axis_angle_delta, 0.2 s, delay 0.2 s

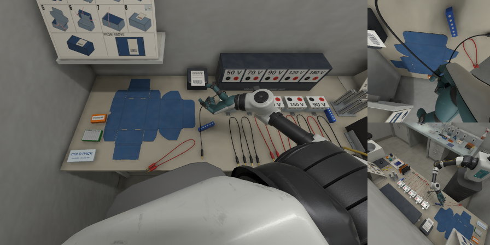R 420 -250 217, 79 59 17, -6 34 -94, 43, tips 15 7 119, 15 87 120, 7 44 74, -10 40 66, -22 39 60. Base. Head -20 60. Camera 53 -28 714, 46 -17 -87, -34 -94 0

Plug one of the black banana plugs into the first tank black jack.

position: -2.7 6.1 2.5; rotation: -0.64 -0.57 0.52 44.6; thumb: 0.0 0.0 0.0; index: 0.0 0.0 0.0; middle: 0.0 0.0 -0.1; ring: 0.0 0.0 0.0; little: 0.0 0.0 0.0
base: 0.0 0.0 0.0
